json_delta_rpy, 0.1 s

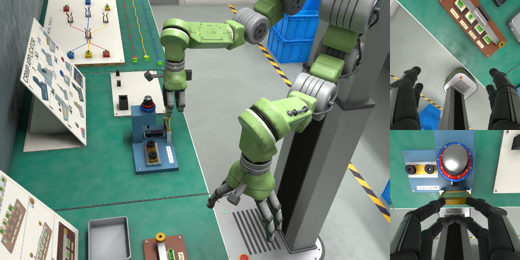R 429 -43 931, -1 0 -100, -4 -100 0, 34, tips 19 -24 147, 18 27 147, -18 6 142, -18 -7 142. L 386 462 997, -1 0 -100, 65 -76 0, 126, tips 18 74 147, 18 -74 147, -18 -74 147, -18 74 147. Base. Camera 682 970 1681, -24 -74 -62, -96 26 7

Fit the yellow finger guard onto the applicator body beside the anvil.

{"right": {"position": {"x": 0.0, "y": -0.1, "z": -2.3}, "grip": 0.15}}
